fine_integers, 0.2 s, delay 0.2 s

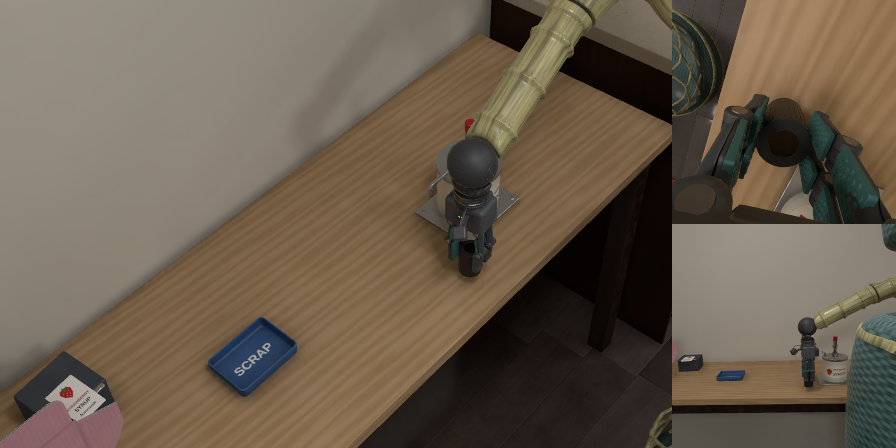R 649 22 73, -1 -1 -100, 97 -23 -1, 40. Base. Camera 271 1220 1502, 33 -60 -73, -91 -41 -7
64890,2172,7253,-24677,-19439,147,4032,0,0,0

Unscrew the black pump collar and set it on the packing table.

64906,2163,5225,-24652,-19455,103,3014,-2,0,2
